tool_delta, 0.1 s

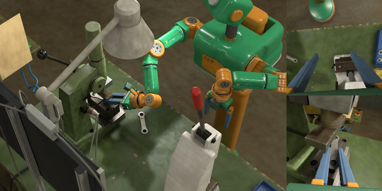R -158 1561 1209, -82 42 38, 42 0 91, 17. L 263 1449 1028, 0 100 0, 73 0 -69, 80. Camera 2582, 0 79 62, 100 1 0

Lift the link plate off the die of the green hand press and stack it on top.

R505500498500503500483 L500500500500500500500
